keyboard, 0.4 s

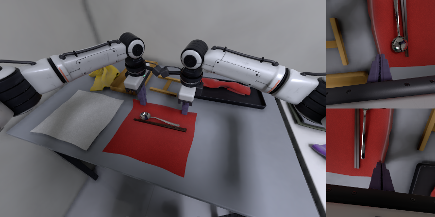R 92 428 371, 3 100 8, 29 -9 95, 2. L -89 430 428, 2 100 8, -30 8 -95, 2. Base. Head 0 48. Camera 467, 0 74 67, 100 0 0

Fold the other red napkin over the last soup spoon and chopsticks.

R> a6 r15 s19 i7 l2 L> a6 r15 s18 i7 l3
